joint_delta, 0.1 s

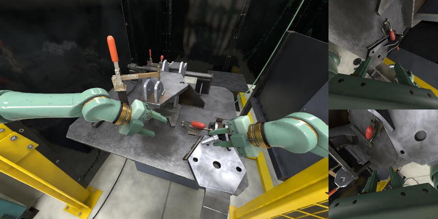R joints 94 51 -94 118 -107 44 94, 485 -69 191, 24 68 -70, -53 -51 -67, 31. L joints 94 69 -93 134 -119 41 98, 453 138 219, 41 -65 -64, 42 -49 76, 65. Torso joints 271. Base. Head 17 41. Camera 175 25 564, 72 22 -66, 30 -95 0

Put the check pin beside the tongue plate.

R517528474515476504374469 L512502478499494506363502 B500500500 E499500
